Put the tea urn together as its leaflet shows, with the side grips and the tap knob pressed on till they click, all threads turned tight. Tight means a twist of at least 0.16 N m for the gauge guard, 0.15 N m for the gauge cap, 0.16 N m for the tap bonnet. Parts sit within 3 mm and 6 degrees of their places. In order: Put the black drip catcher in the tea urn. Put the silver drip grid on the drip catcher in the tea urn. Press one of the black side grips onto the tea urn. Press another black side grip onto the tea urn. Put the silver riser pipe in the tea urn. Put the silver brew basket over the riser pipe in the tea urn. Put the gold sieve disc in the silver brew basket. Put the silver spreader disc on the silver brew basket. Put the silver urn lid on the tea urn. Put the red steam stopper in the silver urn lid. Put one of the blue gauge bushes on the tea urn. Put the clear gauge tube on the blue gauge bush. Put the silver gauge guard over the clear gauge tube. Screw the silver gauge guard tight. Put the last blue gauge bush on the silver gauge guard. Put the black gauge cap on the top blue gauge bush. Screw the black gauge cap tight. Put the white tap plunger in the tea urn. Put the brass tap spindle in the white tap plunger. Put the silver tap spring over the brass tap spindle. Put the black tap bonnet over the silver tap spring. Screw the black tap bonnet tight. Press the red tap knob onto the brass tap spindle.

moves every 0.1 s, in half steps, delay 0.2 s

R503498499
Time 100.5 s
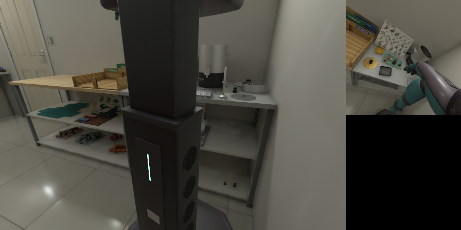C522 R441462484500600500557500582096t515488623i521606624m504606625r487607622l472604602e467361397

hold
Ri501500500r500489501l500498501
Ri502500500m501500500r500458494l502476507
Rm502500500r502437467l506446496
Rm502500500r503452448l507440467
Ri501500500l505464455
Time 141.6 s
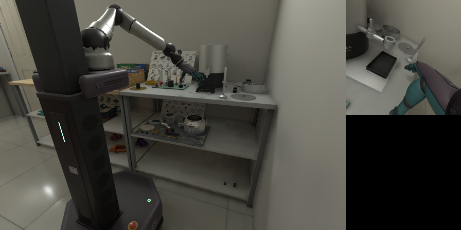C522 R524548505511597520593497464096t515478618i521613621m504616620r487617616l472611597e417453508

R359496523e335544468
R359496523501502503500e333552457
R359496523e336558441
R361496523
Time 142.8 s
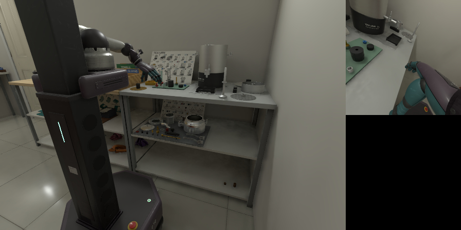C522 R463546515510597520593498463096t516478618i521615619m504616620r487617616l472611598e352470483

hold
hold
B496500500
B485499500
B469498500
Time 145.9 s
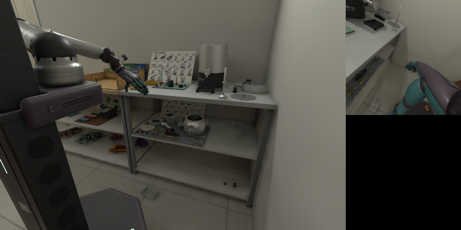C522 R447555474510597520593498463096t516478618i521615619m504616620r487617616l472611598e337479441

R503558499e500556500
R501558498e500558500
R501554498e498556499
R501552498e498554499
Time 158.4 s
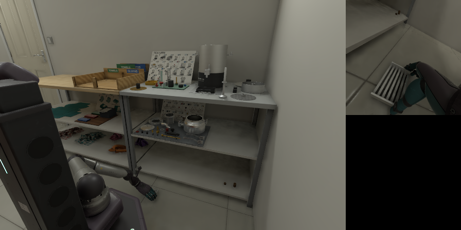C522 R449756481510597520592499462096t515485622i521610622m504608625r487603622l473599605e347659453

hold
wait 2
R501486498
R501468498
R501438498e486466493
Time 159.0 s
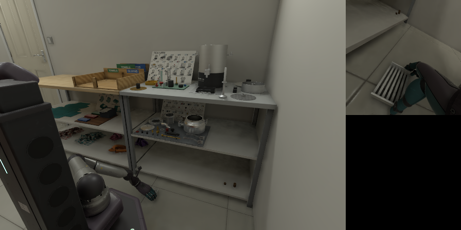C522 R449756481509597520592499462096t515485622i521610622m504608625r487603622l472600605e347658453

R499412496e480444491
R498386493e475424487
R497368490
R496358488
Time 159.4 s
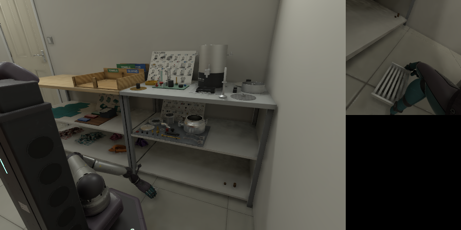C522 R449748480510597520592498462096t515485622i521610622m504609624r487603622l472600605e345653452

R496356488
R496354486e478410467
R496356486e474422459
R496362486
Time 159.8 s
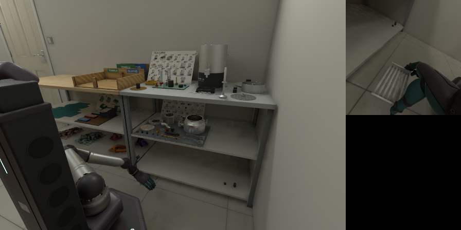C522 R448726479510597520592498462096t515485622i521610622m504609624r487603622l472600605e341638449

R496374488
R497398490
R498426493
R499458496t501525505
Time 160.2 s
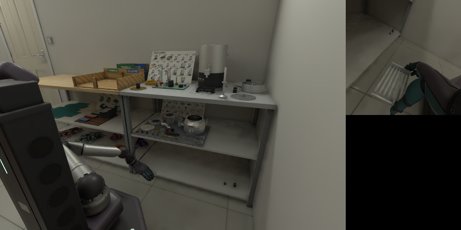C522 R447703477510597520592498462096t515485622i521610622m504609624r487603622l472600604e338625443

hold
hold
hold
hold
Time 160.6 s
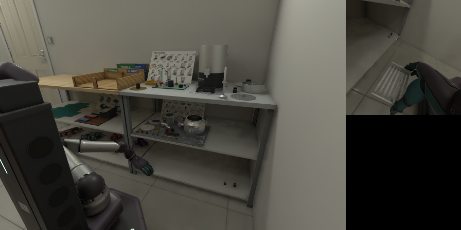C522 R447694476510597520592498461096t515486622i521610622m504609624r487603622l472600604e337620440

R500496500
R500492500e496500499
R500486500t500523505i499484505m501489502e496492499
R501478498e498482499
R501470498e498470499
R501460498e498462499
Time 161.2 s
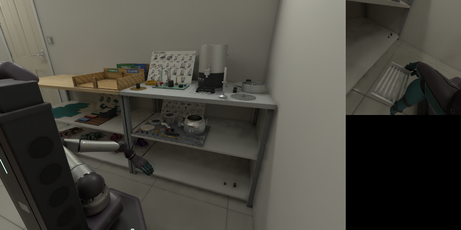C522 R447693476510597520592498461096t515486622i521610622m504609624r487603622l472600604e337620440

R500452500e498454499
R500444500e499448497
R500436500e499444496
R501440498e499446497
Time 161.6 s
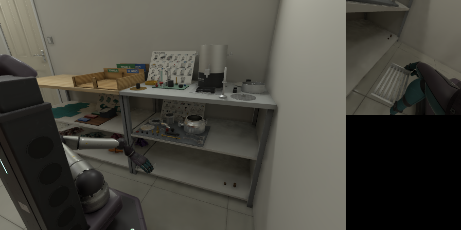C522 R447687476510597520592498462096t515485622i521610623m504608625r487603622l472600604e337614440

R501440498e499446497
R501446498e498448499
R500444500e498448499
R500446500e498446499
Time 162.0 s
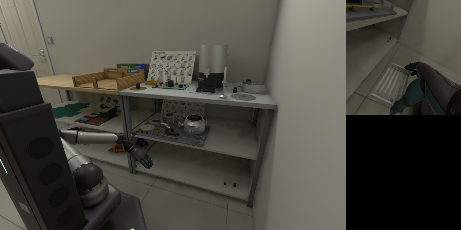C522 R447677476510597520592498462096t515485622i521610623m504608625r487603622l472600604e337605440

R500444500e498446499
R501444498e500444500
R501442498e498444499
R501440498e500442500
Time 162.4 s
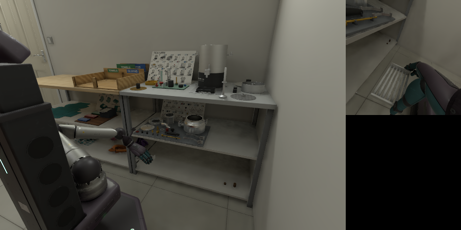C522 R447668476510597520592498462096t515485622i521610623m504608625r487603622l472600604e337597440

R501440498e498440499
R501438498e501440498
R501444498e500446500
R500444500e498446499
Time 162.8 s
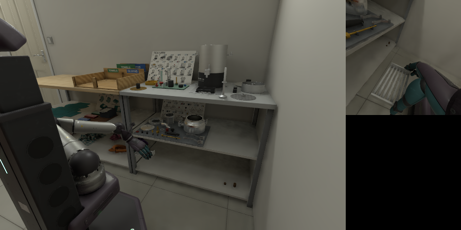C522 R447659476510597520592498462096t515485622i521610623m504608625r487603622l472600604e337587440

R500442500e498444499
R500442500e500442500
R501438498e499442497
R501444498e500446500
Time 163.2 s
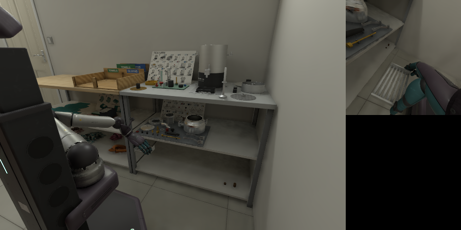C522 R447649476510597520592498462096t515485622i521610623m504608625r487603622l472600604e337578440

R501442498e498444499
R501442498e500442500
R501442498e500442500
R501440498e500442500
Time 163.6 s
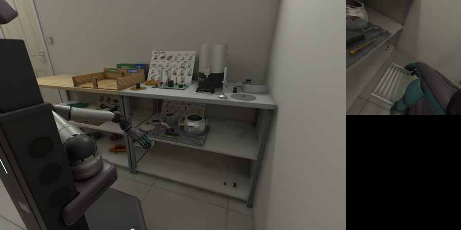C522 R447640476510597520592498462096t515485622i521610623m504608625r487603622l472600604e337568440

R501440498e498442499
R501438498e498440499
R500436500e499440497
R500440500e499442497
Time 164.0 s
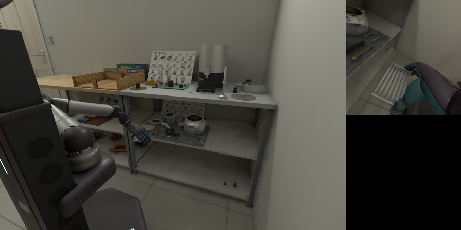C522 R447631476510597520592498462096t515485622i521610623m504608625r487603622l472600604e337559440

R500444500e500446500
R501444498e500446500
R501444498e500446500
R501442498e498446499
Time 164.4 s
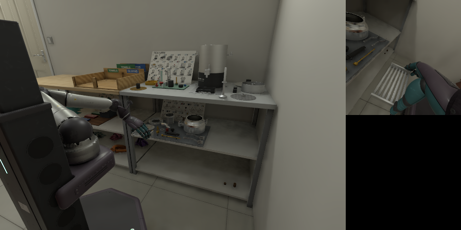C522 R447621476510597520592498462096t515485622i521610623m504608625r487603622l472600604e337549439

R501442498e500444500
R501442498e500442500
R501440498e500440500
R501440498e500442500
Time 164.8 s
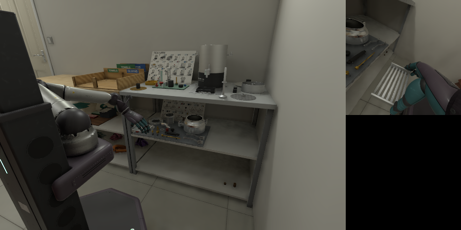C522 R447612476510597520592498462096t515485622i521610623m504608625r487603622l472600604e337540440

R501440498e500442500
R501444498e500444500
R501450498e499448502
R501458498e499456502
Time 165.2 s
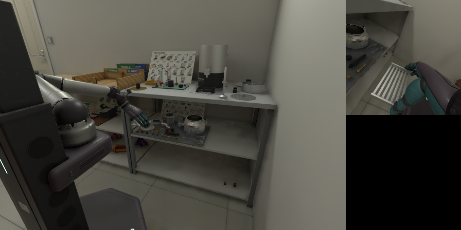C522 R447602476510597520592498462096t515485622i521610623m504608625r487603622l472600604e337531440

R501466498e500464500
R501476498e500476500
R501484498e502488501
Re500496500
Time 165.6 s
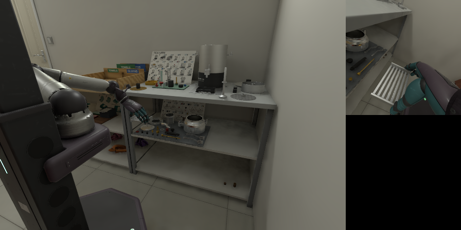C522 R447595476510597520592498461096t515485622i521610623m504608625r487603622l472600604e337523440

hold
hold
Rt500523505i499486504
R501494498
R501486498e501488498
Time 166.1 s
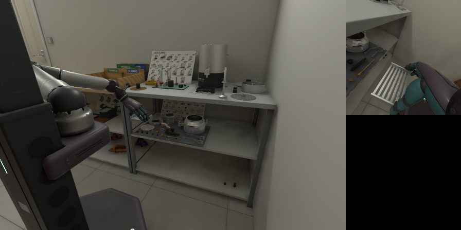C522 R447594476510597520592498461096t515485622i521610623m504608625r487603622l472600604e337521440

R501474498e501474498
R501462498e500460500
R501448498e500450500
R501438498e499442497
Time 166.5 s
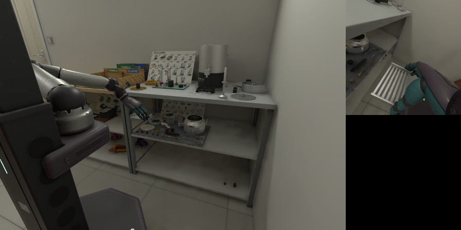C522 R447591476510597520592498462096t515485622i521609623m504608625r487603622l472600604e337520440

R501432498e499440497
R501432498e499440497
R501434498e499440497
R501436498e499440497
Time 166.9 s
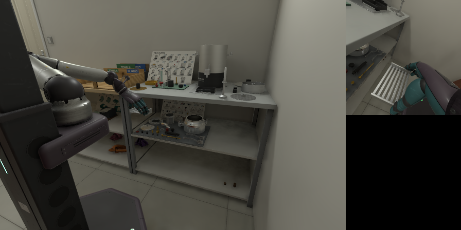C522 R447581476510597520592498462096t515485622i521609623m504608625r487603622l472600604e337511440

R501442498e500444500
R501440498e500442500
R501440498e500442500
R503440499e500442500
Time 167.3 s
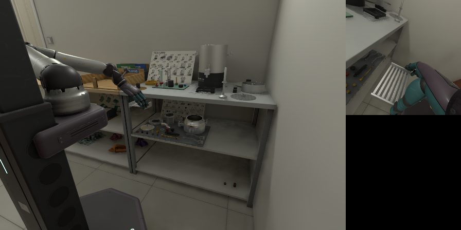C522 R447571476510597520592498462096t515485622i521609623m504608625r487603622l472600604e337501439

R501444498e500446500
R501442498e498444499
R501440498e499442497
R501444498e498446499
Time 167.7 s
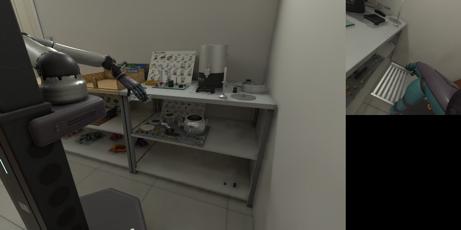C522 R447562476510597520592498462096t515485622i521609623m504608625r487603622l472600604e337491440

R501444496e498446499
R501442496e498444499
R501440496e498442499
R501444498e500442500
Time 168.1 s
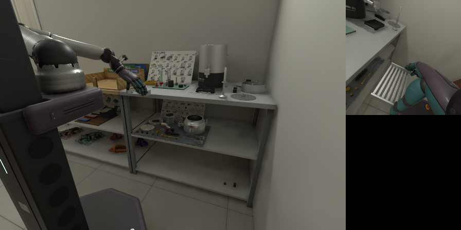C522 R447553476510597520592498462096t515485622i521609623m504608625r487603622l472600604e337482440

R501454498e499448502
R501466498e501464503
Re498478499
hold
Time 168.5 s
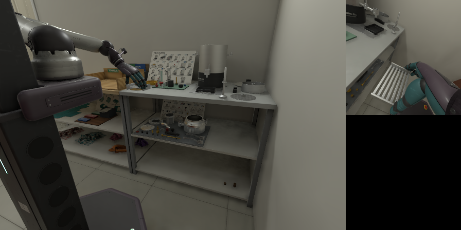C522 R447544476510597520592498462096t515485622i521609623m504608625r487603622l472600604e337473440

hold
hold
B501500500
B507496500
B518490500
